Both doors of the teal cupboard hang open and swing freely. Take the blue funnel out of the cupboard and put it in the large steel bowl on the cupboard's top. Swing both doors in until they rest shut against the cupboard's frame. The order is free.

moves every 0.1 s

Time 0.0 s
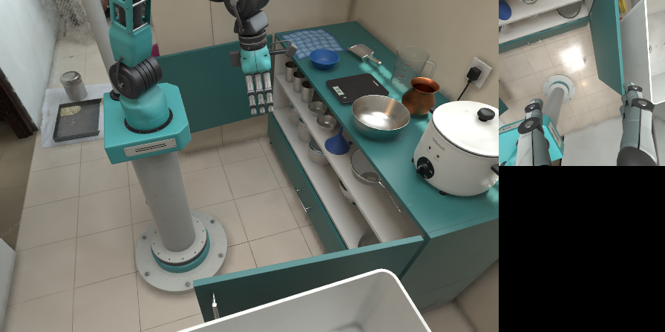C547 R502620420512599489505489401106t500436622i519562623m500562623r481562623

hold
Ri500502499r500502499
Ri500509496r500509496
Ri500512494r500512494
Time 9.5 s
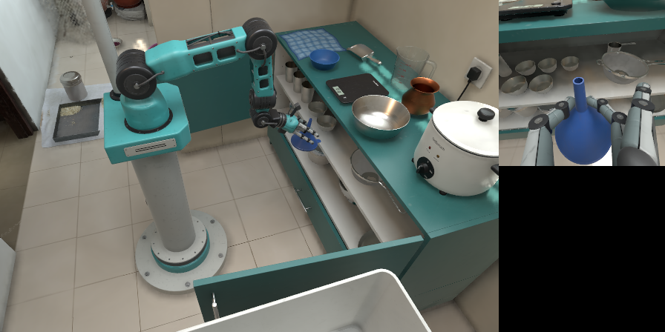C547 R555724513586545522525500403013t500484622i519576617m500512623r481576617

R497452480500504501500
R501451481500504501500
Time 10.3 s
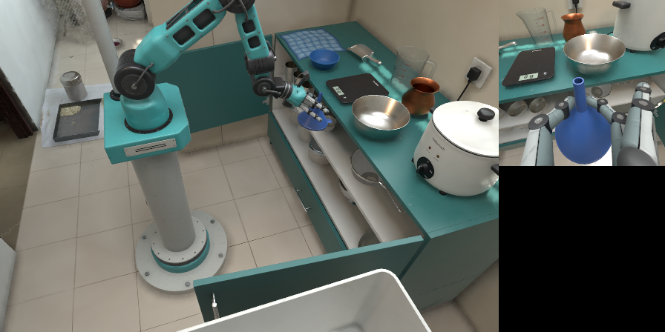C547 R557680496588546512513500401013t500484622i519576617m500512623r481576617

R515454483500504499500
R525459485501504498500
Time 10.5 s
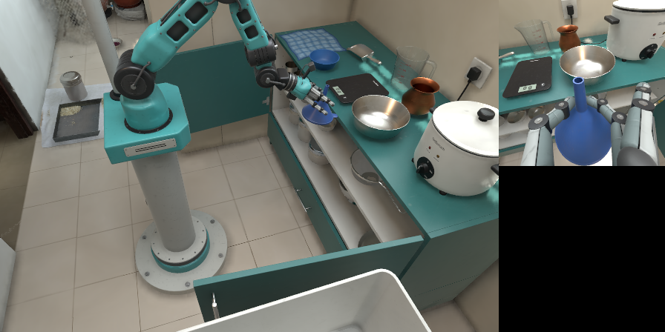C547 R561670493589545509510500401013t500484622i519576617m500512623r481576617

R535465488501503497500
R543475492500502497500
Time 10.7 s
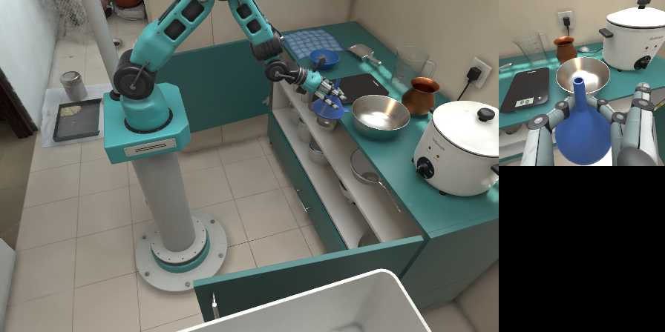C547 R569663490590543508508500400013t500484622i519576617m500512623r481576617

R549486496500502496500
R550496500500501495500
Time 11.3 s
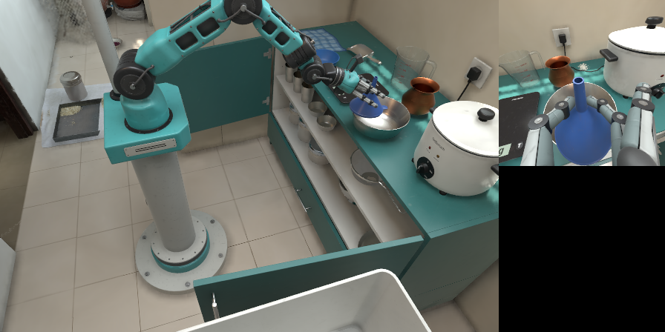C547 R599663491593535507507500400013t500484622i519576617m500512623r481576617

R525504502501500497500
R517503502
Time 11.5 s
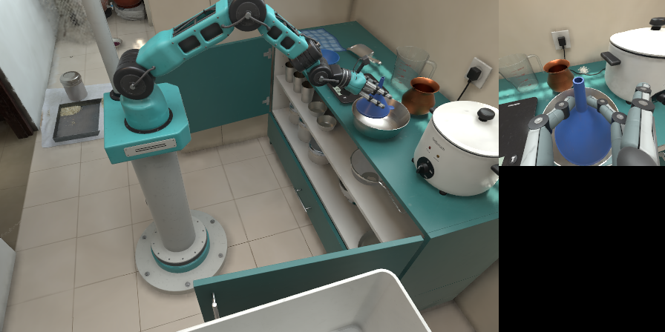C547 R605664491594533507507500400013t500484622i519576617m500512623r481576617

R509502501
R504500500500500499500
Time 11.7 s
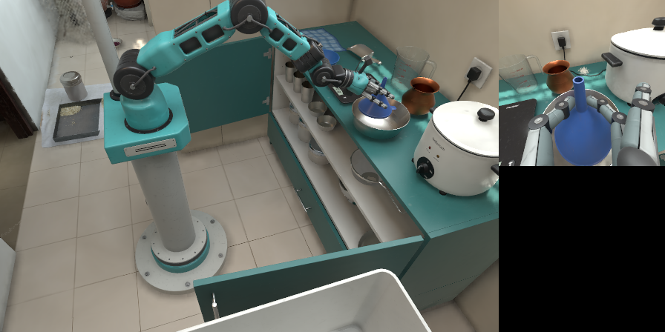C547 R606664491594533507507500400013t500484622i519576617m500512623r481576617

R502500500
hold
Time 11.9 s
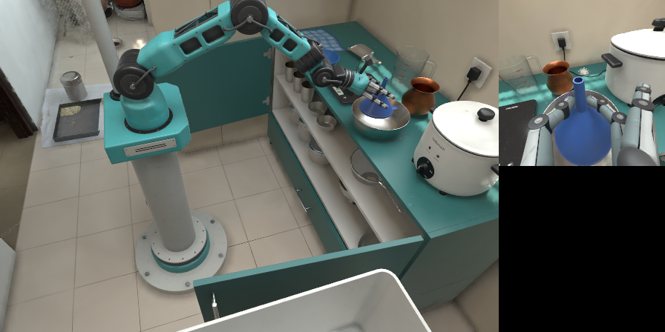C547 R606664491594532507507500400013t500484622i519576617m500512623r481576617

hold
hold
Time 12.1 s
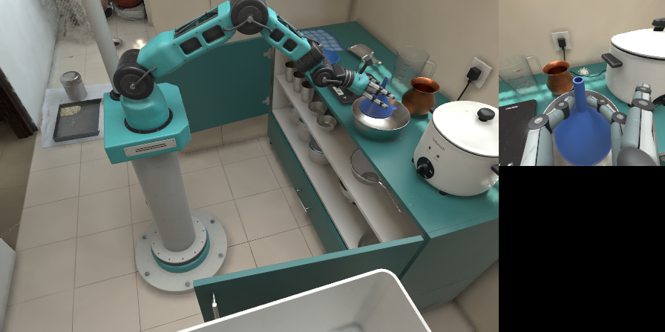C547 R606664491594532507507500400013t500484622i519576617m500512623r481576617

R505506504
R510513508500499500500
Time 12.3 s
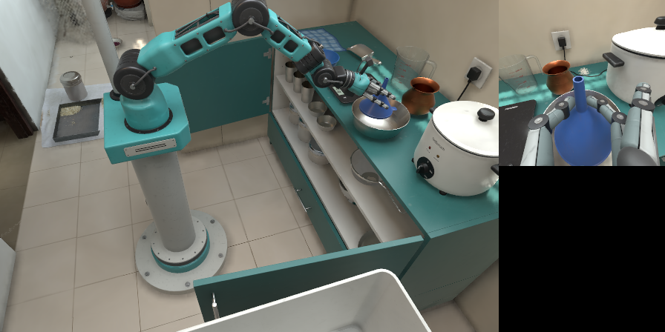C547 R608666493594532507508500400013t500484622i519576617m500512623r481576617

R509521508
R505527504500499500500
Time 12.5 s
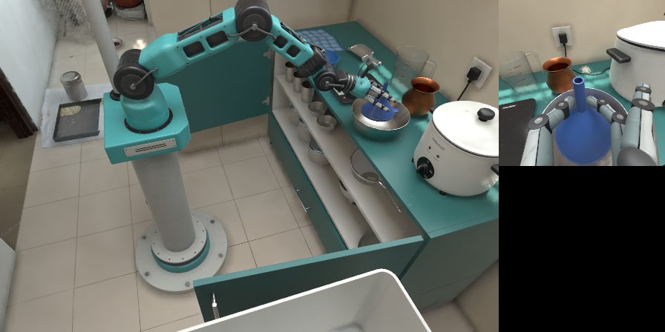C547 R610671494594532508508500400013t500484622i519576617m500512623r481576617

R502528502
R501525500i500501499m500492498r500501499
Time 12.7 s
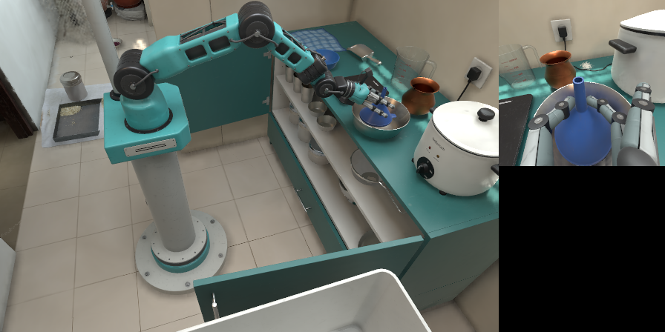C547 R610677494594532508509500400013t500484622i519576617m500512623r481576617

R500521500
R500518500
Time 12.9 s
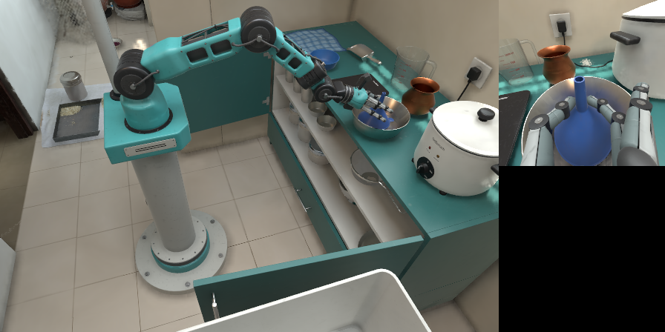C547 R610681494594532508509500400013t500484622i519574618m500513624r481574618

R500514500
R500511500m500490496
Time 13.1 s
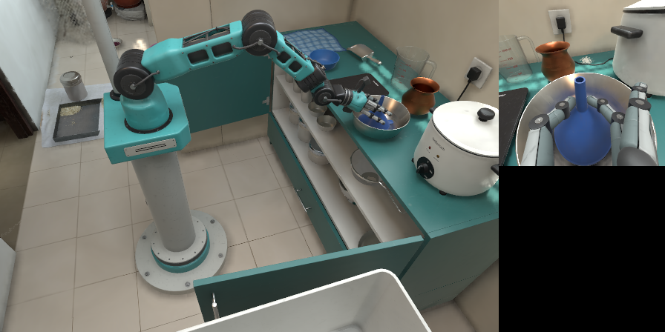C547 R610684494594532508509500400013t500485622i519574618m500513624r481574618

R500507500
R500504500
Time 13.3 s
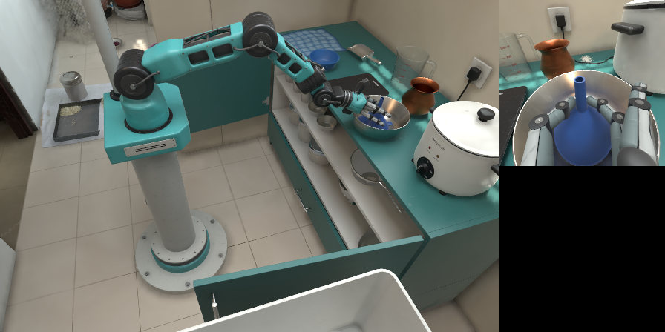C547 R610686494594532508509500400013t500485622i519573618m500512624r481573618

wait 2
Ri500503498m500491497r500503498
Rt500498501i500502498m500499500r500502498
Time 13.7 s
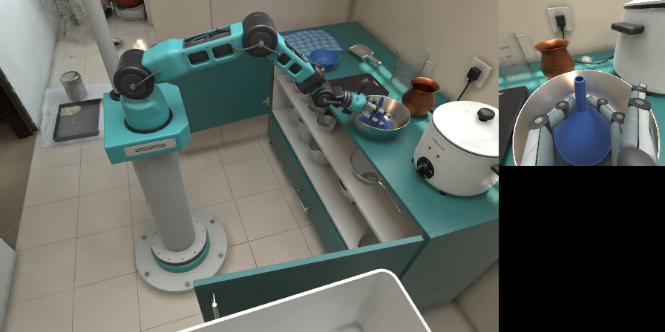C547 R610686494594532508509500400013t500485622i519574618m500512624r481574618

Rt500480505i500498501m500512503r500498501
Rt500466504i500493503m500535503r500493503
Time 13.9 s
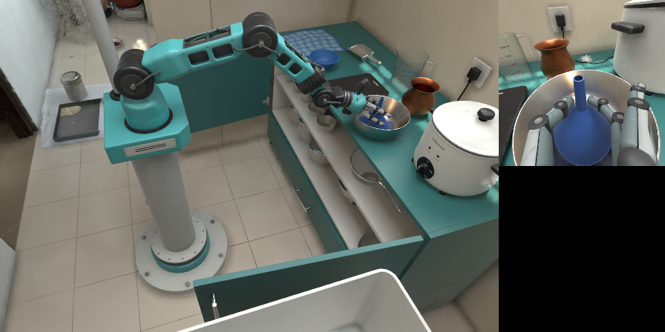C547 R610686494594532508509500400024t500478624i519571620m500517625r481571620

Rt500457500i500491504m500540502r500491504
R500500500t500466497i500494502m500533499r500494502
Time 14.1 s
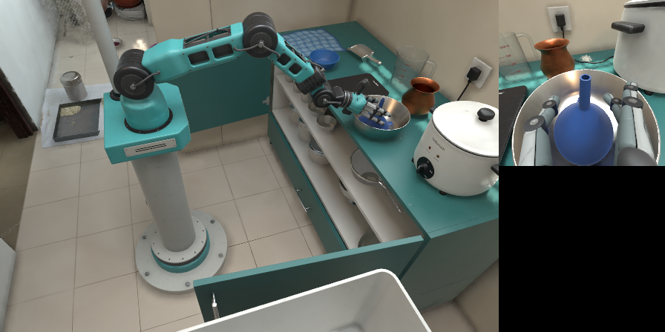C547 R610686494594532508509500400075t500454627i519563624m500544628r481563624

Ri500498500m500520496r500498500
Rt500488497i500498500m500514496r500498500
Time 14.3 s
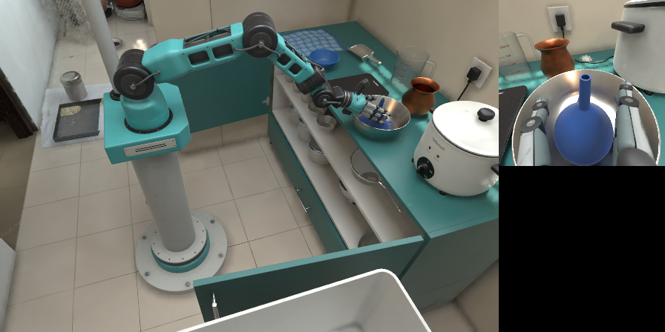C547 R610686494594532508509500400098t500442624i519560626m500554626r481560626

Rt500492497i500498500m500510497r500498500
R498499500t500497498i500502497m500503498r500502497
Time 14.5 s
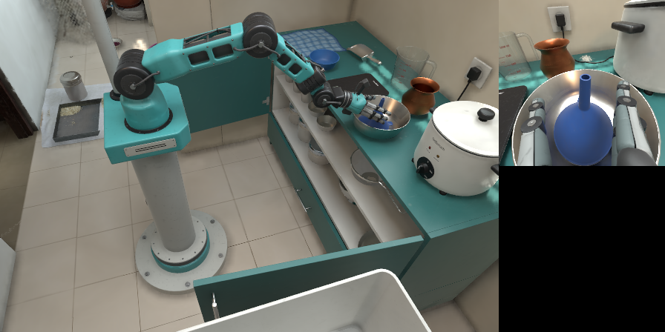C547 R610686494594532508509500400106t500438623i519556627m500561624r481556627

R490493499499500503500t500503499i500501496m500497499r500501496
R481487498499500506500
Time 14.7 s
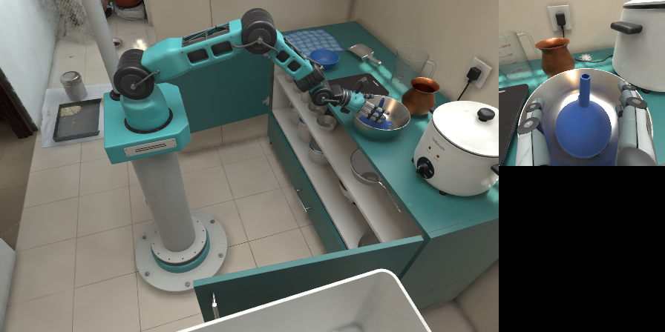C547 R607684494593535508509500400104t500439623i519556625m500558624r481556625

R471480497499500508500t500503499i500501497m500496499
R463476495499500510500t500503500i500499499m500496500r500499499
